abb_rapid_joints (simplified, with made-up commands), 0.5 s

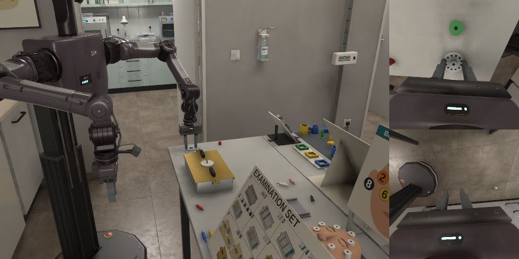R joints 104 64 -120 101 -72 3 -87, 455 -350 163, 0 0 -100, 54 -84 0, 28. L joints 83 59 -122 95 -52 -6 68, 423 340 17, 0 0 -100, -83 -56 0, 39. Torso joints 857. Base. Camera 1015 -1010 709, -36 85 -38, 93 38 -3
T_ROB_R: MoveAbsJ [104.4,64.0,-120.0,101.4,-72.1,2.8,-86.7], v10, fine, tool0;
T_ROB_R: g_MoveTo 27.8;
T_ROB_L: MoveAbsJ [82.9,59.2,-121.7,94.6,-52.3,-6.5,68.3], v10, fine, tool0;
T_ROB_L: g_MoveTo 39.1;
Set_torso [856.8];
Set_base [0.0,0.0,0.0];

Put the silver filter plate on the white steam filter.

T_ROB_L: g_MoveTo 0.1;
Set_base [-0.1,-0.1,0.0];
